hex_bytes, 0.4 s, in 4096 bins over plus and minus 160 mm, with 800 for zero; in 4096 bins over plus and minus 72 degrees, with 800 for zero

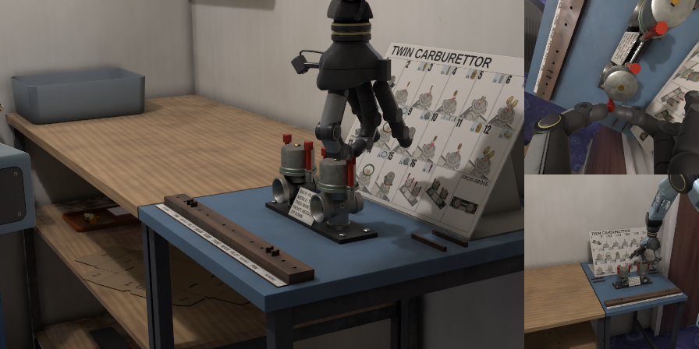R 130 300 1315, 0 100 0, 61 0 80, 7, tips 0 -17 158, 30 120 161, 0 13 160, -30 118 163. Base. Camera 1232, -1 24 97, 100 3 0

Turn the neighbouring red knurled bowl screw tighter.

7FB7FE839808809C9DFFF8008118018007C982B8007EB7FA8007E4820800800800
